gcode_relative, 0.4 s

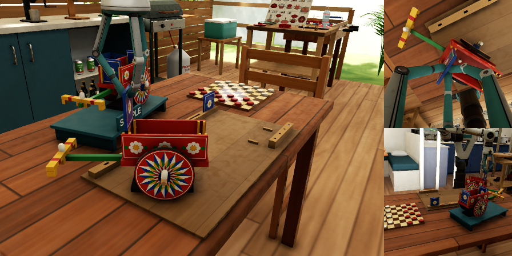R 535 -14 223, -1 3 -100, -77 -64 -2, 1, tips 0 -11 199, 3 3 199, -5 3 198. Base. Camera 75 372 410, 56 -72 -41, -78 -62 2

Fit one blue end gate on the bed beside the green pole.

G91 G1 X-0.3 Y1.0 Z-10.0 A0.0 B0.0 C0.0 S11.2
